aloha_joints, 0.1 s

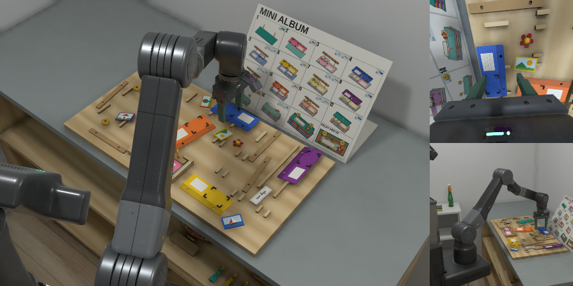R joints -7 53 60 0 67 -64, 689 10 59, -1 0 -100, -95 32 0, 68. Torso joints 415. Camera -381 -340 1145, 63 24 -74, 35 -94 0
[-0.121, 0.928, 1.054, -0.002, 1.163, -1.125, 0.61, 0.415]

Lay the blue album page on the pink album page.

[-0.106, 0.963, 0.999, -0.005, 1.172, -1.142, 0.61, 0.415]
